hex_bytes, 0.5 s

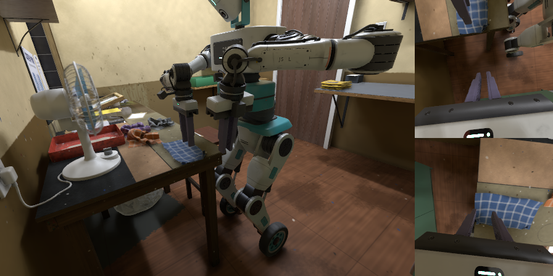R -94 302 719, 0 100 0, -50 0 87, 45. L 41 262 555, -10 98 17, 84 0 54, 16. Base. Camera 1134, -2 38 93, 100 6 0

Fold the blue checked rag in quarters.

7F47F68E98008007F2A518008008007FE80080BDFA800800800
